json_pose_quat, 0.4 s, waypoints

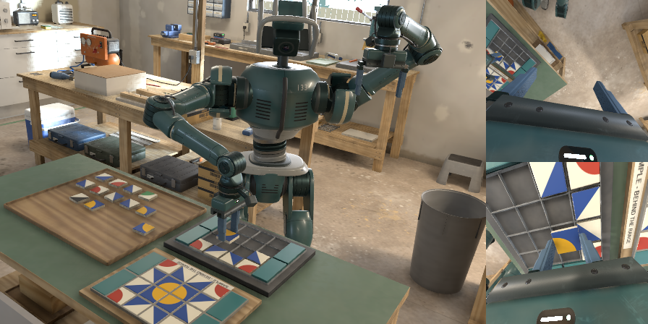R 509 -175 67, 0 1 -100, 79 -61 -1, 47. L 349 242 458, 1 0 -100, 0 100 0, 110. Base. Camera 1681 -238 750, -93 7 -37, 5 100 7
{"right": {"position": [0.509, -0.175, 0.067], "rotation": [0.006, -0.898, -0.441, -0.003], "gripper": 0.047}, "left": {"position": [0.349, 0.242, 0.458], "rotation": [0.007, 0.000, 1.000, 0.001], "gripper": 0.110}, "base": [0.000, 0.000, 0.000]}

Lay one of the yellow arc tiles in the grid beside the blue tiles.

{"right": {"position": [0.535, -0.133, 0.051], "rotation": [0.000, -0.898, -0.440, 0.000], "gripper": 0.042}, "left": {"position": [0.349, 0.241, 0.458]}}
